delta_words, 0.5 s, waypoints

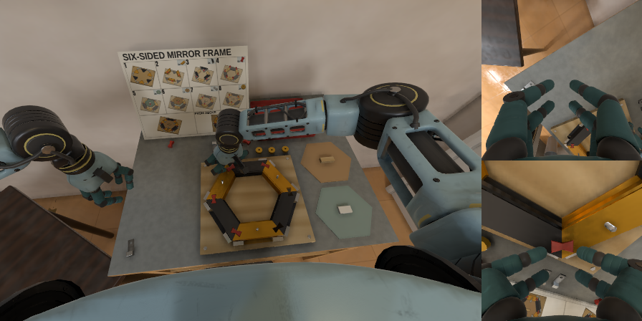R -46 553 332, -10 99 14, -81 0 -59, 35, tips 19 -25 110, 19 26 110, -19 26 110, -19 -25 111. L -316 447 190, 0 100 0, 41 0 91, 21, tips 19 19 131, 19 -19 131, -19 -19 131, -19 19 131. Base. Head -5 58. Camera 587, 0 85 53, 100 0 0

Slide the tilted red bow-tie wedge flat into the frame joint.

R down 5 tipaway 0 close 8t500504499i500496499m500496499r500503498 L right 0t500500500i500500500m500500500r500500500 B500500500
